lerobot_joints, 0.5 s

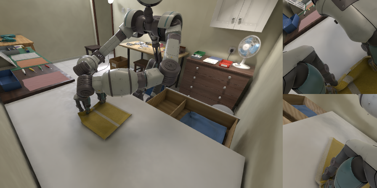R joints 72 22 -54 89 80 -72 -48, 684 81 181, -2 10 -99, -8 99 10, 0, tips 20 43 153, 34 61 154, 5 63 155. L joints 90 32 -71 71 94 -65 -55, 820 94 182, 1 6 -100, -9 99 6, 0, tips 22 -40 153, 33 -60 154, 6 -58 153. Torso joints 451. Base. Camera 1072 745 736, -65 -52 -55, -65 75 5
{"right_j1.pos": 72.2, "right_j2.pos": 22.3, "right_j3.pos": -53.9, "right_j4.pos": 88.7, "right_j5.pos": 80.1, "right_j6.pos": -71.6, "right_j7.pos": -47.5, "right_grip.pos": 0, "right_thumb_x.pos": 20.0, "right_thumb_y.pos": 43.2, "right_thumb_z.pos": 153.3, "right_index_x.pos": 34.0, "right_index_y.pos": 60.5, "right_index_z.pos": 154.4, "right_middle_x.pos": 5.4, "right_middle_y.pos": 62.8, "right_middle_z.pos": 154.5, "left_j1.pos": 90.0, "left_j2.pos": 31.5, "left_j3.pos": -71.1, "left_j4.pos": 71.2, "left_j5.pos": 94.3, "left_j6.pos": -65.4, "left_j7.pos": -55.2, "left_grip.pos": 0, "left_thumb_x.pos": 22.5, "left_thumb_y.pos": -40.2, "left_thumb_z.pos": 153.1, "left_index_x.pos": 33.1, "left_index_y.pos": -60.0, "left_index_z.pos": 154.2, "left_middle_x.pos": 5.9, "left_middle_y.pos": -57.8, "left_middle_z.pos": 153.4, "t1.pos": 450.6, "forward.pos": 0.0, "left.pos": 0.0, "turn_left.pos": 0.0}

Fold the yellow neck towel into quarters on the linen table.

{"right_j1.pos": 75.5, "right_j2.pos": 20.8, "right_j3.pos": -55.7, "right_j4.pos": 90.0, "right_j5.pos": 77.4, "right_j6.pos": -75.1, "right_j7.pos": -41.9, "right_grip.pos": 0, "right_thumb_x.pos": 24.6, "right_thumb_y.pos": 69.8, "right_thumb_z.pos": 143.8, "right_index_x.pos": 28.5, "right_index_y.pos": 44.1, "right_index_z.pos": 146.9, "right_middle_x.pos": 6.4, "right_middle_y.pos": 52.8, "right_middle_z.pos": 149.5, "left_j1.pos": 90.1, "left_j2.pos": 33.6, "left_j3.pos": -68.8, "left_j4.pos": 72.8, "left_j5.pos": 96.6, "left_j6.pos": -66.7, "left_j7.pos": -56.5, "left_grip.pos": 0, "left_thumb_x.pos": 23.9, "left_thumb_y.pos": -67.3, "left_thumb_z.pos": 143.8, "left_index_x.pos": 28.5, "left_index_y.pos": -43.5, "left_index_z.pos": 146.6, "left_middle_x.pos": 6.6, "left_middle_y.pos": -51.8, "left_middle_z.pos": 150.1, "t1.pos": 450.9, "forward.pos": -0.1, "left.pos": 0.0, "turn_left.pos": 0.0}
